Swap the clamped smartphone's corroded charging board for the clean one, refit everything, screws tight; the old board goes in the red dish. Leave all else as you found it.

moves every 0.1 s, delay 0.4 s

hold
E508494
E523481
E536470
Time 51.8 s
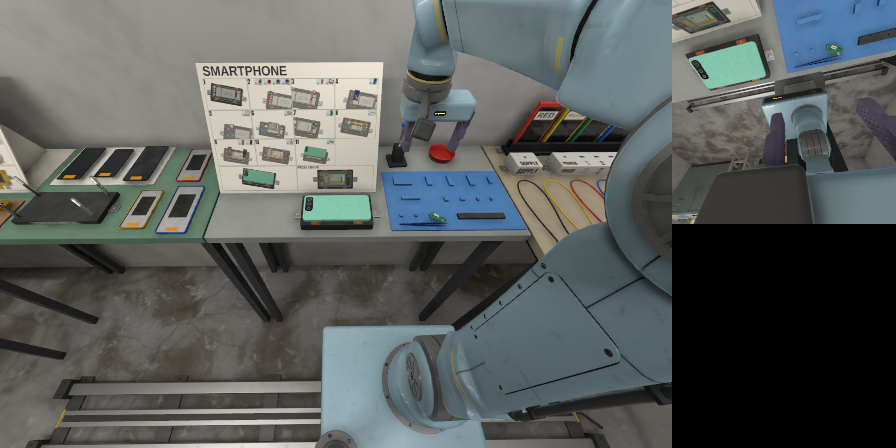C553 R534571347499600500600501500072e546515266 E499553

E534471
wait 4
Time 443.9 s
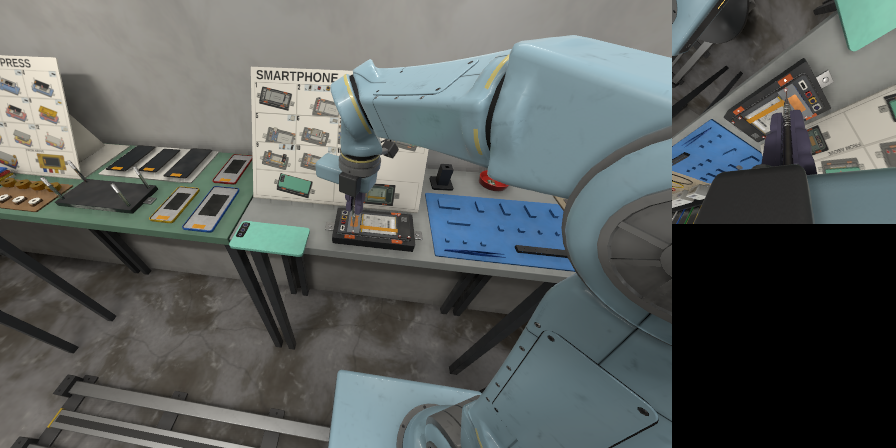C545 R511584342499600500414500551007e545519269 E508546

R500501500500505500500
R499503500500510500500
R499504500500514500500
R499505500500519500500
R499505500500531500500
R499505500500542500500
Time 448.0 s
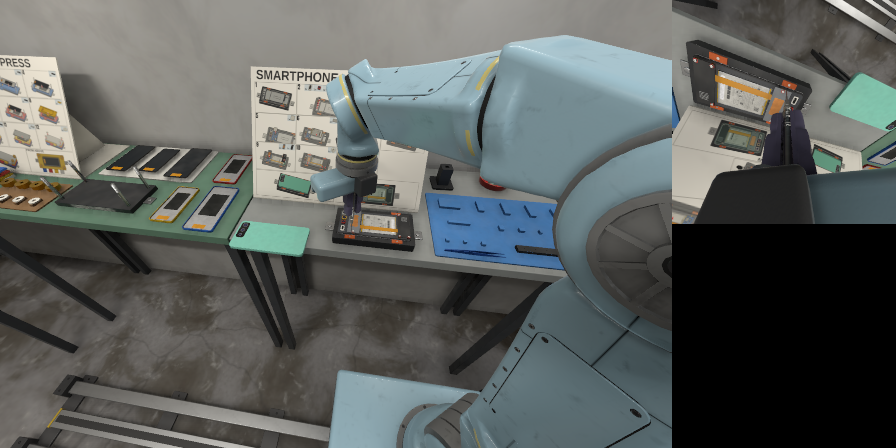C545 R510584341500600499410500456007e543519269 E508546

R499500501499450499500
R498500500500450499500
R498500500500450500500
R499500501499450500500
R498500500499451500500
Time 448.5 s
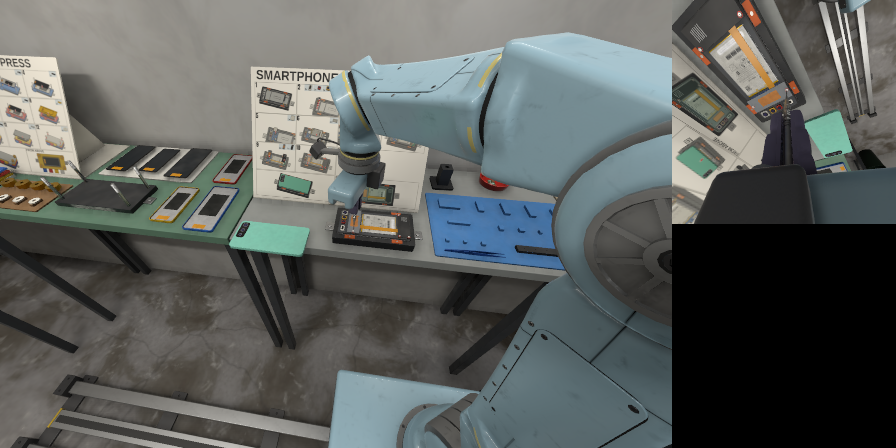C545 R511584343500600500465500406007e544519270 E508546

R499500499500450500500
R499500499500451500500
R499500499500450500500
R499500499500451499500
R499500498500451499500
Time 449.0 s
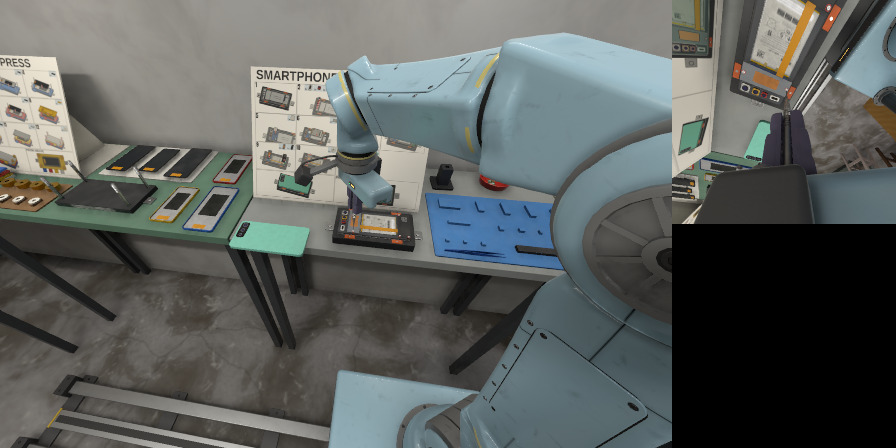C545 R510584343500600500556500417007e544519270 E508546

R500500499499451500500
R500500499499451500500
R500500499500453500500
R500500498500453500500
R501500498500452500500
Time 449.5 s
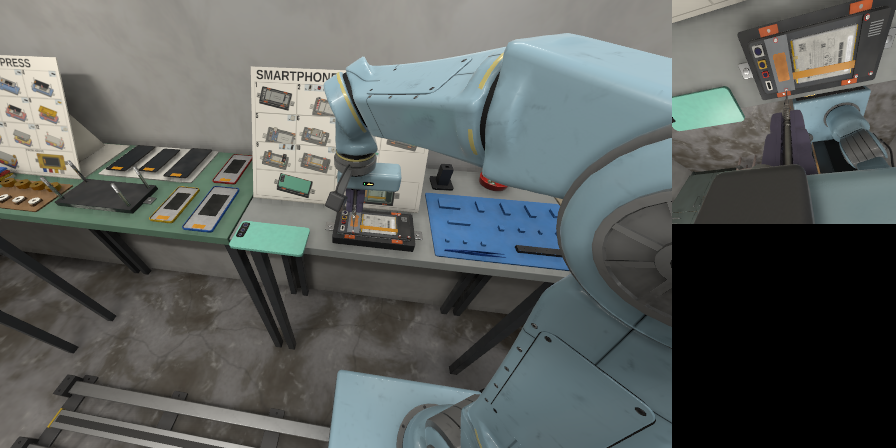C545 R509584342500600501600500497007e544519269 E508546

R501500499500452500500
R502500499500452500500
R502500499500452500500
R501500499500452500500
R501500500500452500500
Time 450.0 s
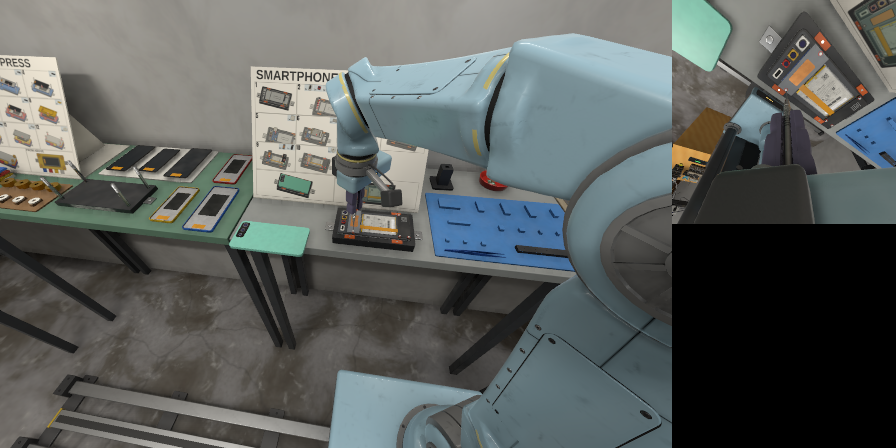C545 R509584341500600501557500582007e545519269 E508546

R502500501499453500500
R502501501499459500500
R500503500500480500500
R500504499500502500500
R500504500500513500500
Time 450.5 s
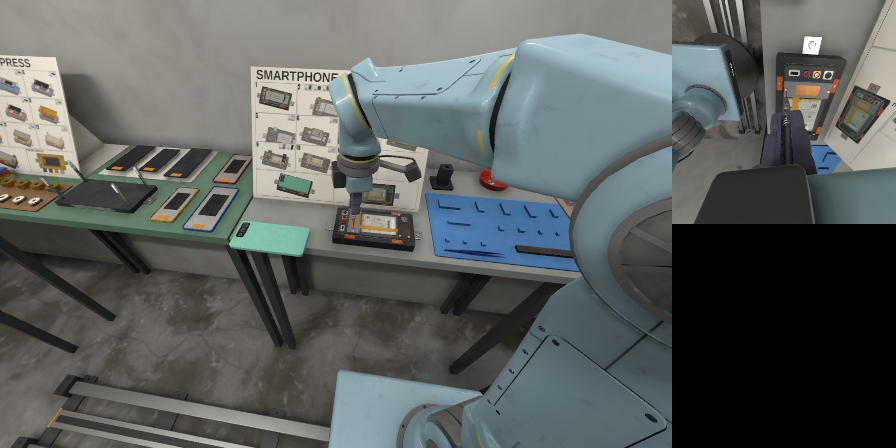C545 R510584341499600500479500598007e545519269 E508546

R499505500500520500500
R499505500500533500500
R499505500500544500500
R498505501500549500500
R498505501500550500500
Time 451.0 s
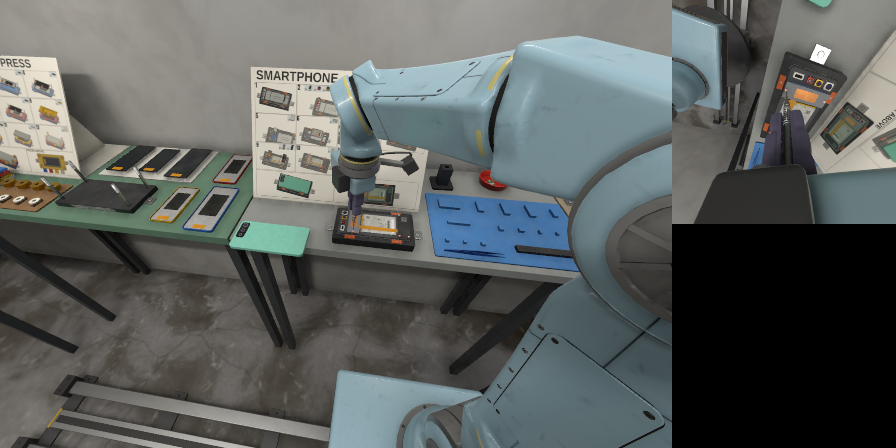C545 R510585341499600500469499595007e545519269 E508546

R498505501500550500500
R498505502500550500500
R499505502500550500500
R500505502500550501500
R500505502500550501500e495500500
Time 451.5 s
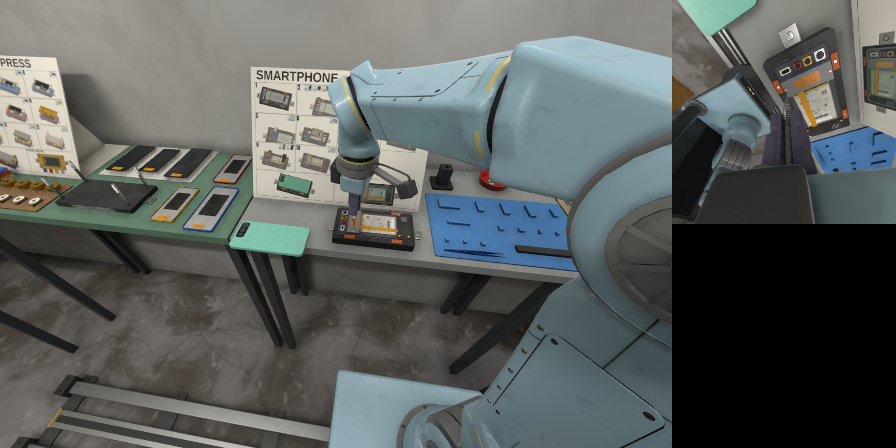C545 R510585341499600501545500589007e545519269 E508546

R500505502500550500500
R499505502500555499500
R500505502500553500500
R500505502500550500500
R501505502500550500500
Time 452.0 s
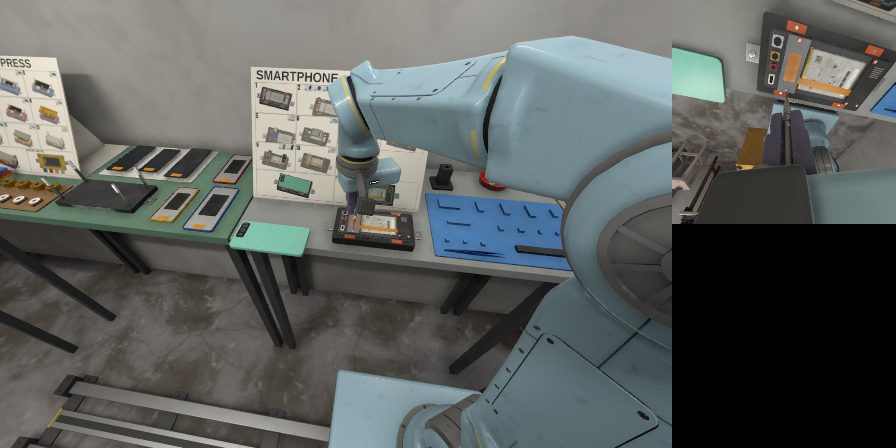C545 R509585342499600501598501522007e544519269 E508546

R501505502500550500500
R502505502500550501500
R501505502500550500500
R502505501500550500500
R502505501500549500500
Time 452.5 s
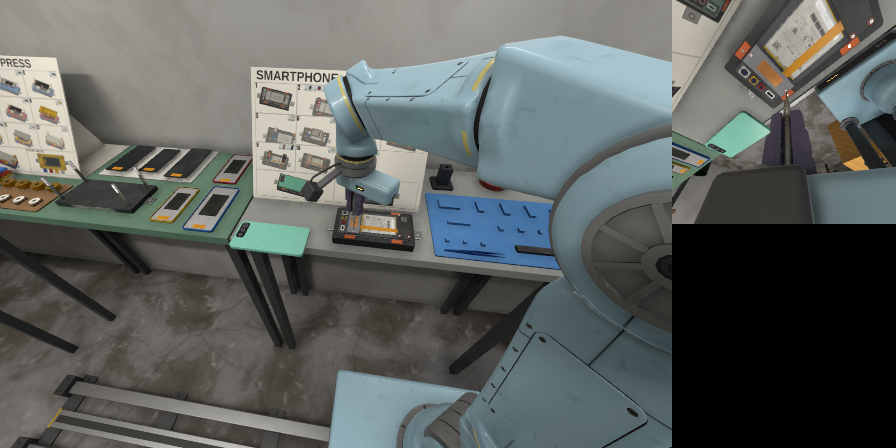C545 R509585343501600501566500425007e543519270 E508546

R502505500501550500500
R502505500500550500500
R502505500500550500500
R502503500500550500500
R500502499501545499500
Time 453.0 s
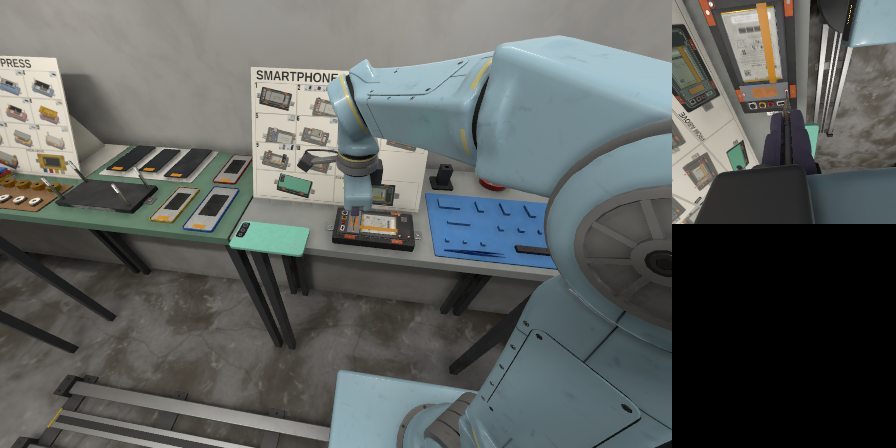C545 R510585343500600500489500401007e543519270 E508546

R498501498500527499500
R496501497
R497501497500502500500
R499500499
hold
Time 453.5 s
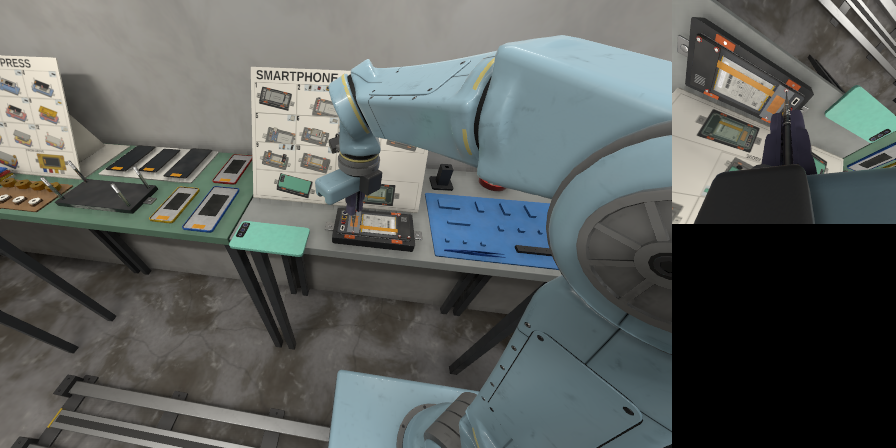C545 R510585342501600499416500445007e543519269 E508546

hold
R502498502500480500500
R503497503500460500500
R502498503500452500500
R500499502499451500500
R499500501499451500500
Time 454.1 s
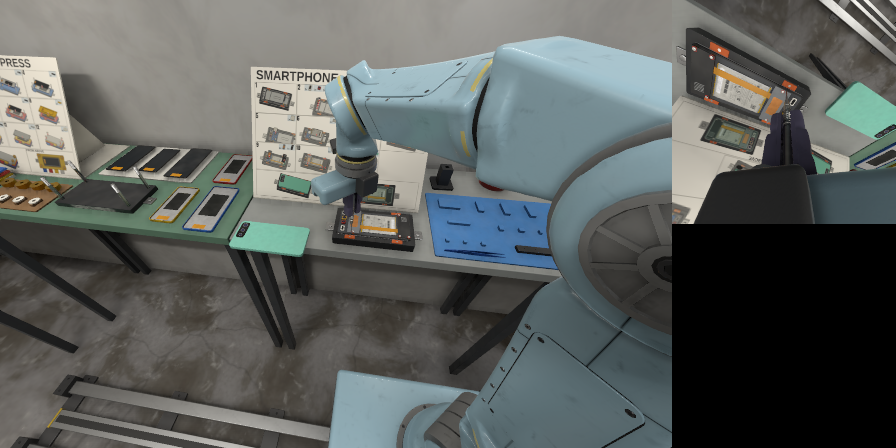C545 R510585342501600499416500446007e543519269 E508546

R499500501499452500500
R498500500500451500500
R499500500500451500500
R499500499500450500500
R498500499500451499500
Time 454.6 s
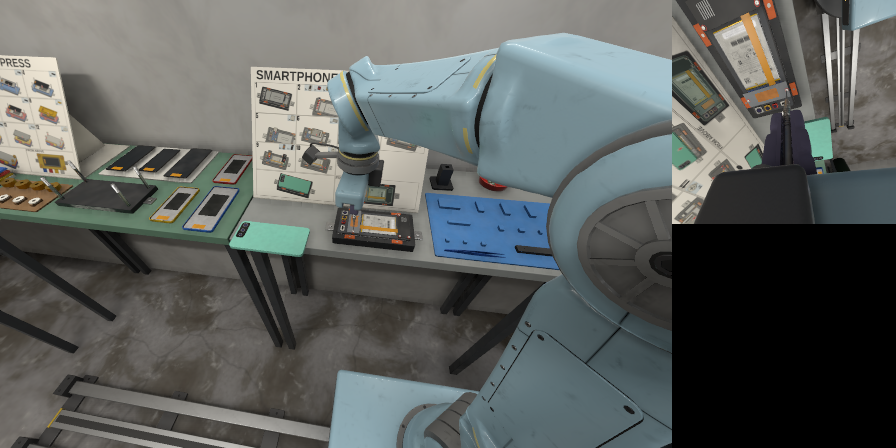C545 R510584343501600500485500401007e543519270 E508546

R499500499500451499500
R499500499499452500500
R499500499499451500500
R500500499500450500500
R500500498500450500500
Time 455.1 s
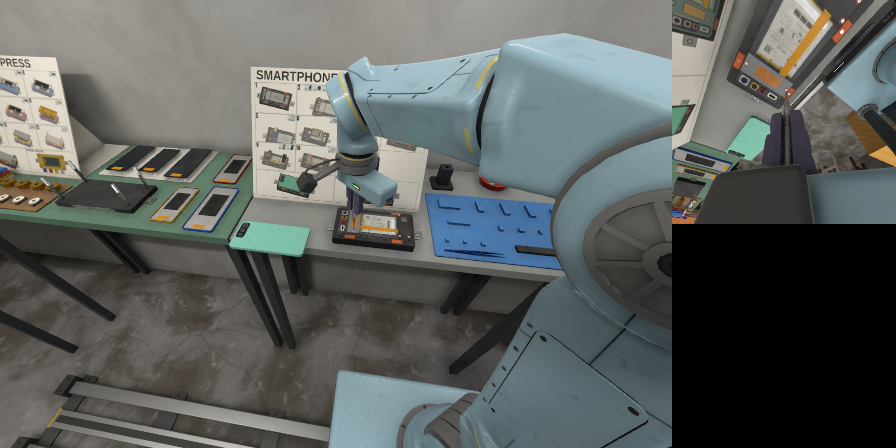C545 R509584342501600501577500436007e543519269 E508546

R500500498500451500500
R501500499500451500500
R501500499500452500500
R501500498500451500500
R501500498500452500500
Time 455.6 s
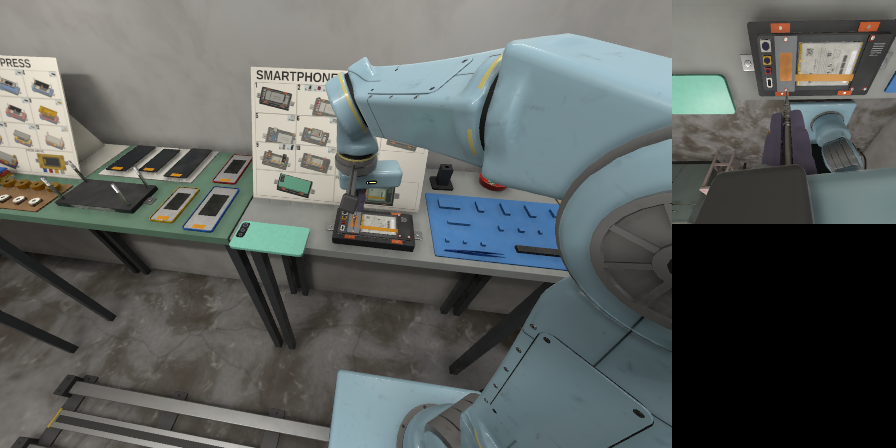C545 R509584342500600501599500515007e544519269 E508546

R501500499500453500500
R501500500500453500500
R502500500500453500500
R502500500500453500500
R501500500500453500500
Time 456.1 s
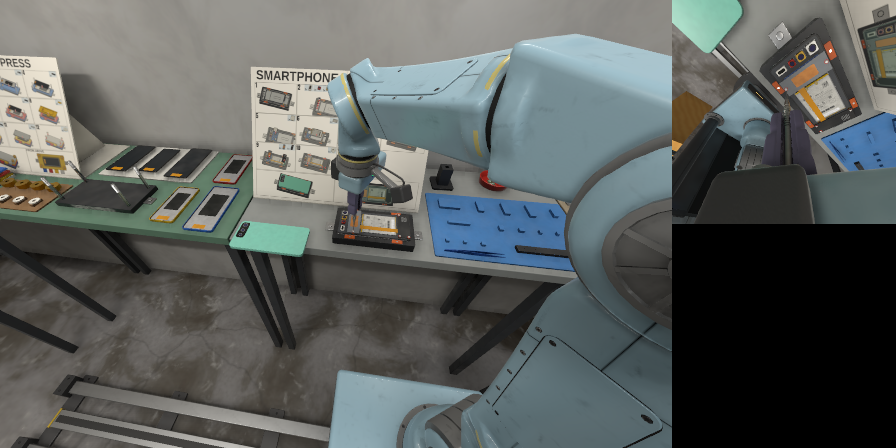C545 R510584341499600501547500588007e544519268 E508546

R501501501499463500500
R501503500500486500500
R500505500500505500500
R499504500500514500500
R499505501499522500500
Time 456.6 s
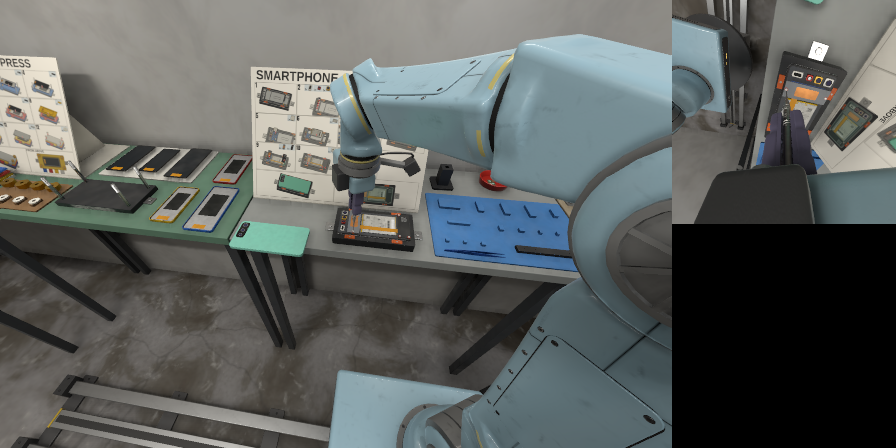C545 R510584341499600500453499588007e545519269 E508546

R499505500500535500500
R498506500500546500500
R498506501500549500500
R498506501500550500500
R498505501500550500500
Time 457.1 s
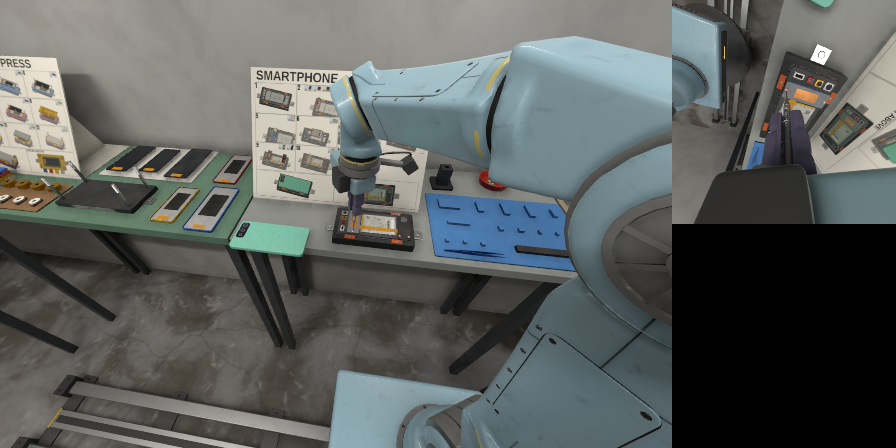C545 R510585341499600500472500596007e545519269 E508546

R498505501500549500500
R499505502500549500500
R499505502500549500500
R499505502500550500500
R499505502500550500500
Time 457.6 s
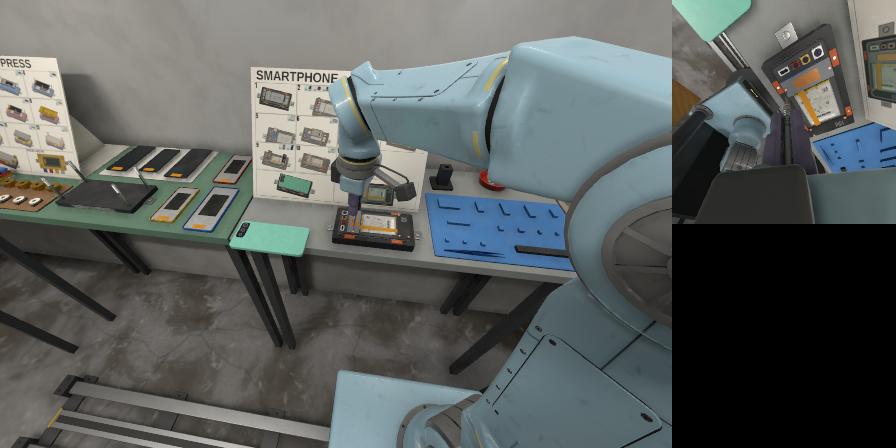C545 R510585341499600501551500586007e544519269 E508546

R500506502500549500500
R500506502500549500500
R500506502500549500500
R501506502500550500500
R501506502500549500500
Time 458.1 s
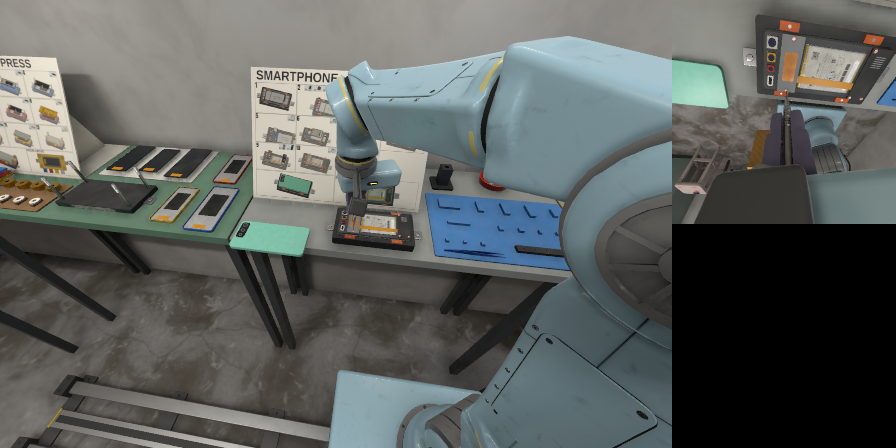C545 R509585342500600501599500511007e544519269 E508546

R501506502500550500500
R501506502500550500500
R502505501500550501500
R503506501500549501500
R502506501500549500500
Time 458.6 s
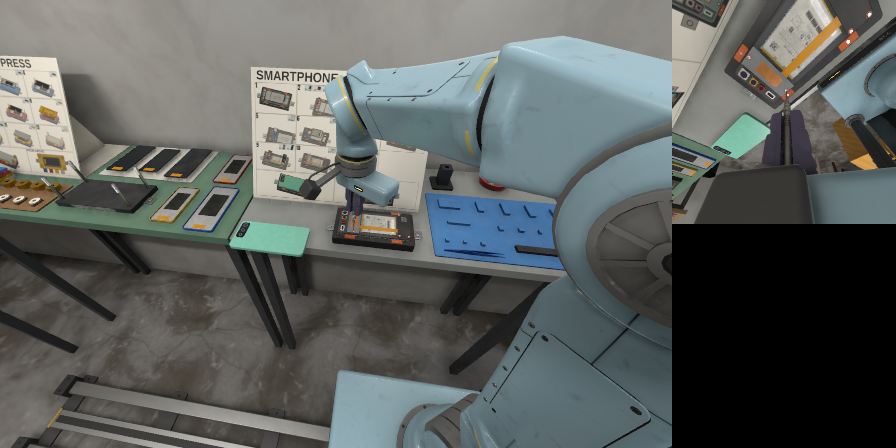C545 R509585343501600501569500427007e543519270 E508546

R502506500500550499500
R502506500500550499500
R502506500500549500500
R502504500500542500500
R501499499501523499500
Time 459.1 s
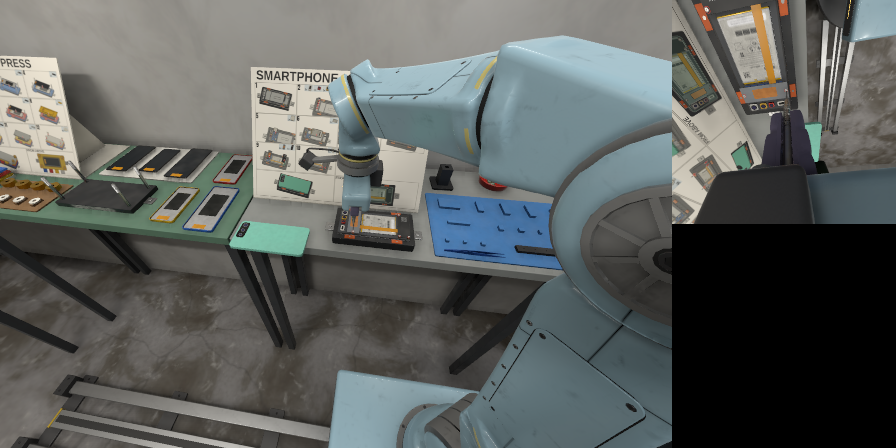C545 R510585343500600500483500401007e543519270 E508546

R500495500
hold
hold
hold
R500501501499480500500
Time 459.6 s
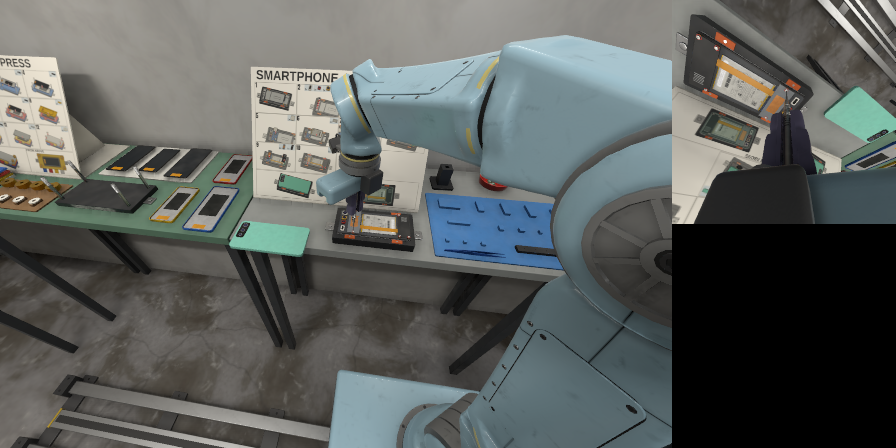C545 R511584342500600500420500440007e544519269 E508546

R500503501499459500500
R499503501499452500500
R498501500500452500500
R499500500500451500500
R499500500500452500500
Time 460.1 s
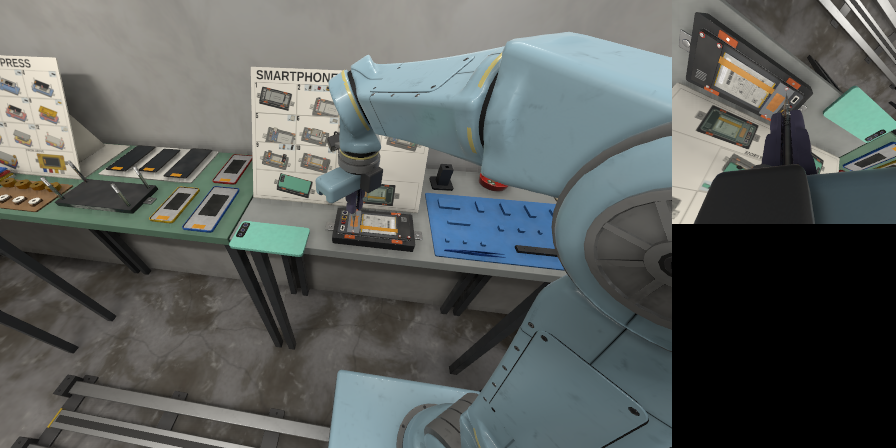C545 R511584343500600500434500425007e543519270 E508546

R498500500499452499500
R498500500499452499500
R499500499500452500500
R499500499500451500500
R499500499500451500500
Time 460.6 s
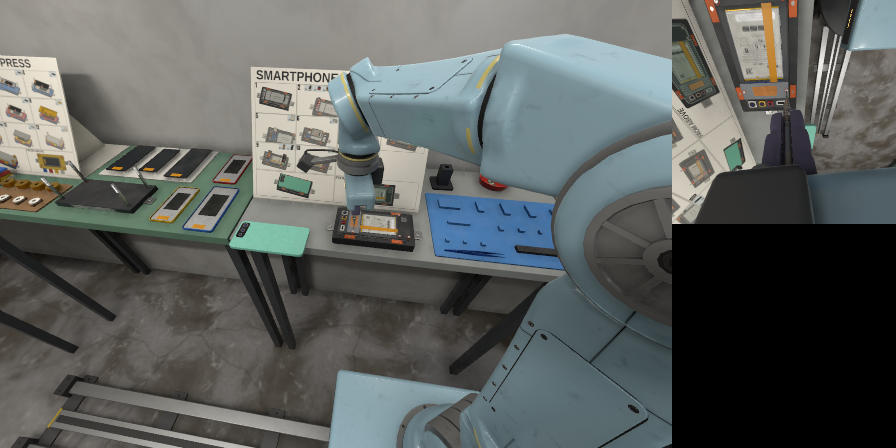C545 R510584343500600500521500402007e544519270 E508546

R499501500499452500500
R500500498500453500500
R500500498500452500500
R500500498500452500500
R500500499500451500500
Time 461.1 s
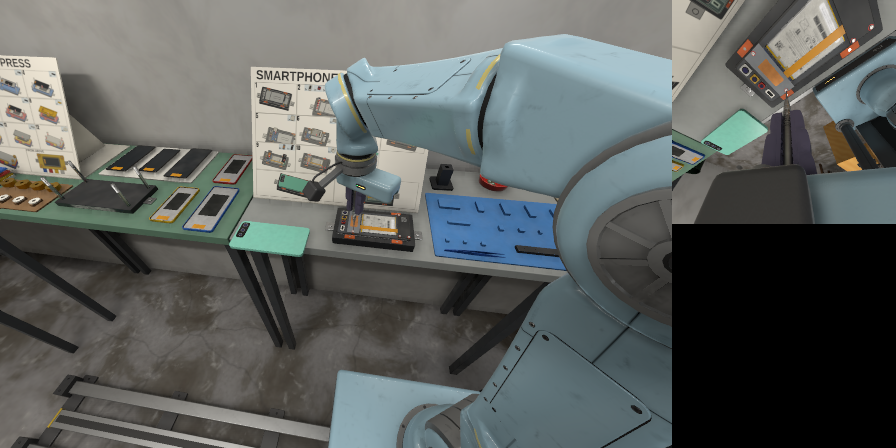C545 R509584342500600501591500458007e544519270 E508546

R501499498500452500500
R501500499500452500500
R501500499500452500500
R501500499500452500500
R501500499500451500500
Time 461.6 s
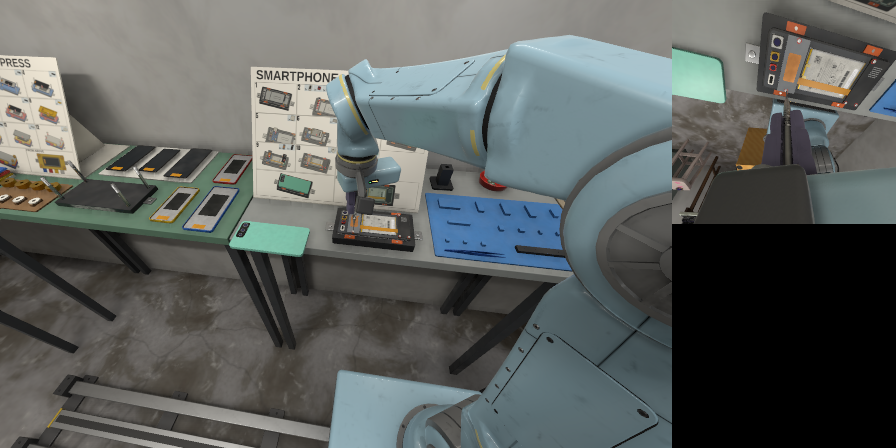C545 R509584342499600501588500547007e545519269 E508546

R501501500500463500500
R500502500500487500500
R500504500500506500500
R499504500500515500500
R499505500500524500500
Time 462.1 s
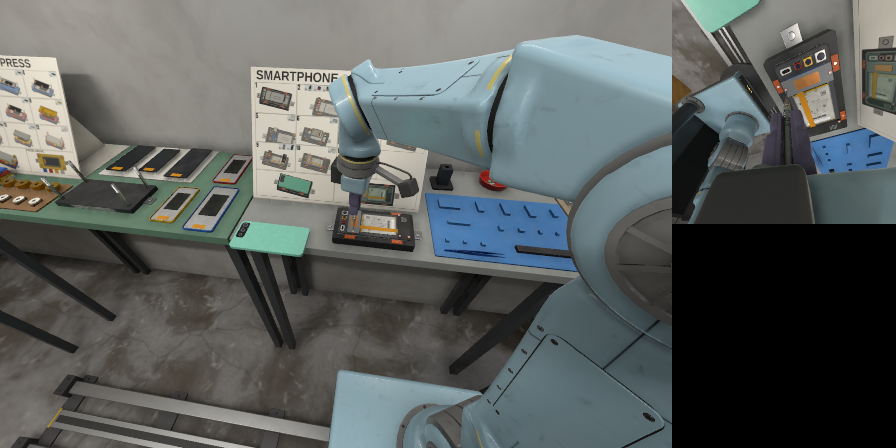C545 R510584341499600500524500597007e545519269 E508546

R499506500500536500500
R499506501500545500500
R498505502499549500500
R499505502499549500500
R499505502500549500500
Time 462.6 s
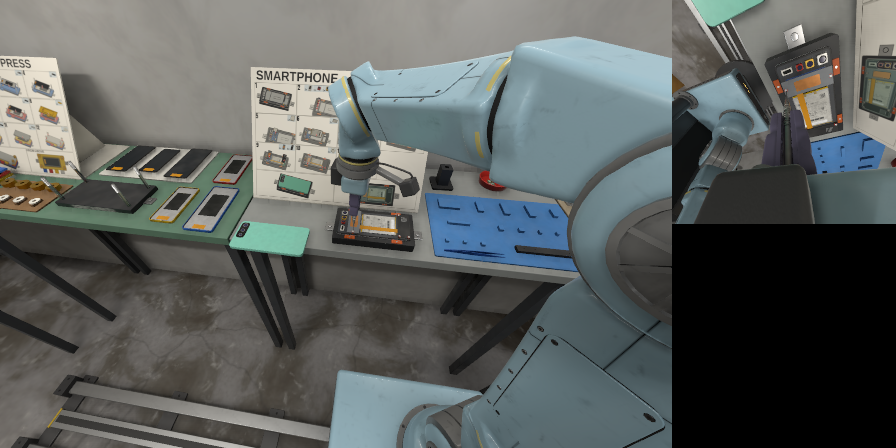C545 R510585341499600501539499592007e545519268 E508546

R500505502500549501500e495501501
R500505502500549501500
R500506502500552500500
R500506502500551500500
R500506502500550500500
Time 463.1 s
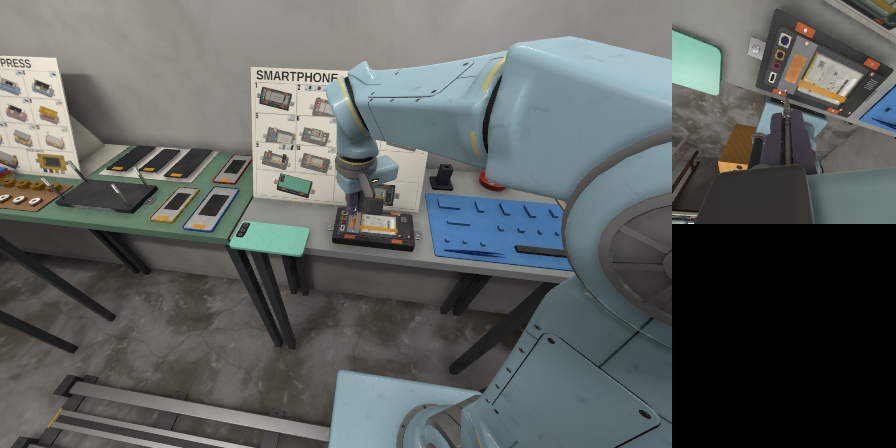C545 R509585342500600501596500527007e544519269 E508546

R500506502500551500500
R501506502500550501500
R502506502500551501500
R501506501500551500500
R501506501500552500500
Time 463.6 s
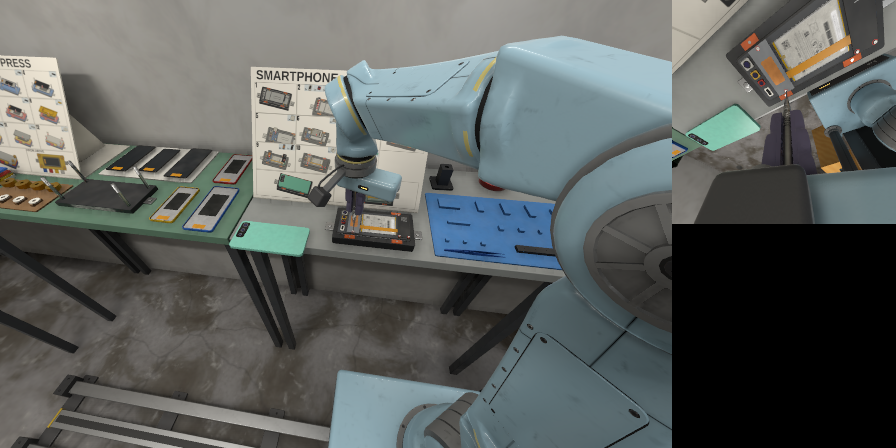C545 R509585342501600501584500446007e543519269 E508546

R501506500501551500500
R502506501500550500500
R502506500500551500500
R501506500501550500500
R501506499501550500500
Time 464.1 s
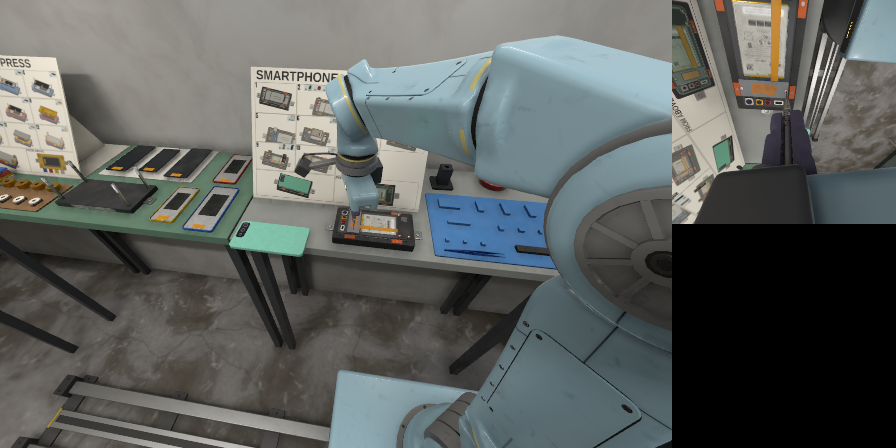C545 R510585343501600500495500400007e543519270 E508546

R501504500500543500500
R501500500500525500500
R501496500
R501495500501502500500
R500498500
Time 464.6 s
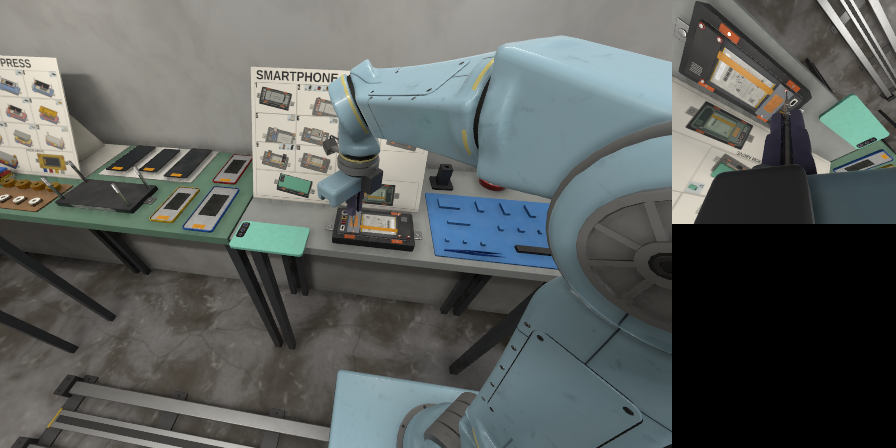C545 R511585342500600500417500444007e543519269 E508546

hold
hold
R500501501499479500500
R499503501499458500500
R499503501499451500500
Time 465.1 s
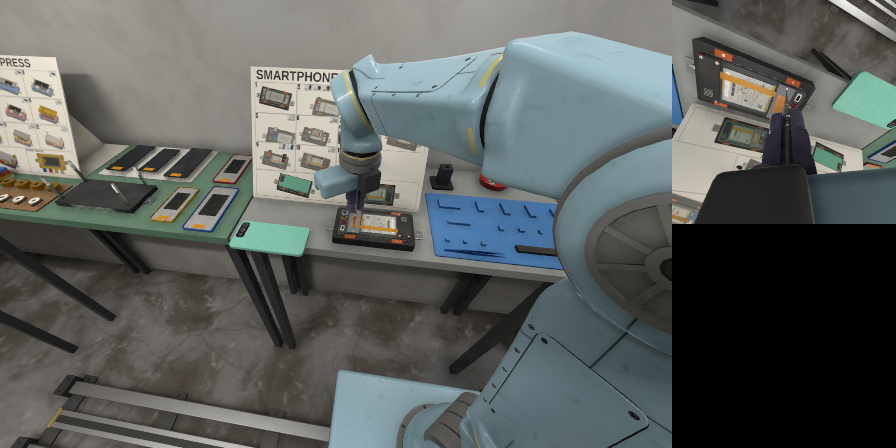C545 R511583342500600500410500456007e543519269 E508546

R499501500500451500500
R499500501500451500500
R498500501500451499500
R497500501499450499500
R498500500499450500500
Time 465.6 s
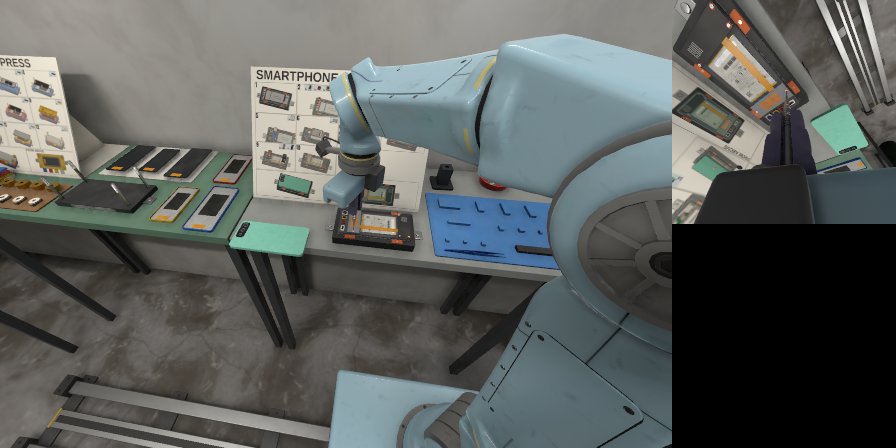C545 R511584342500600500459500409007e543519269 E508546

R499500500500450500500
R499500499500450500500
R499500499500450500500
R499500499499450500500
R499500498500451500500
